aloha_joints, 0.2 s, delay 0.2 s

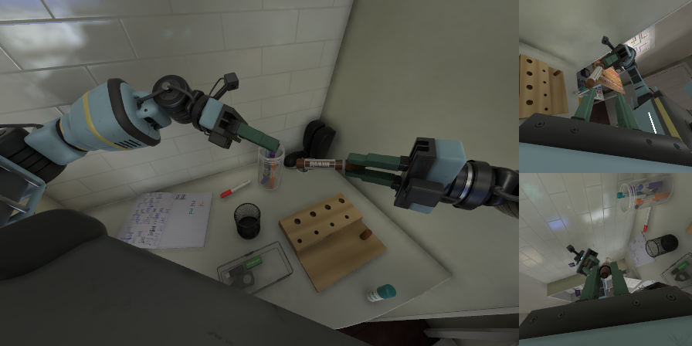R joints 108 61 -82 126 -56 22 -127, 451 -67 344, 21 95 -24, -6 -24 -97, 20. L joints 99 58 -67 115 -34 46 165, 433 86 365, -9 -97 -21, -70 -9 70, 36. Torso joints 416. Base. Head 19 48. Camera 183 25 571, 63 22 -74, 32 -95 0
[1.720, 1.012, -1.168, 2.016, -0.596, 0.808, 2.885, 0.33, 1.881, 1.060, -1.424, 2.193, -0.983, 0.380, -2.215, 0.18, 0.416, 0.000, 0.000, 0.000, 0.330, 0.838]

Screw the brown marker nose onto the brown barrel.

[1.569, 0.991, -1.101, 2.076, -0.477, 0.603, 2.809, 0.33, 1.706, 1.092, -1.280, 2.288, -0.856, 0.204, -2.282, 0.00, 0.416, 0.000, 0.000, 0.000, 0.327, 0.837]
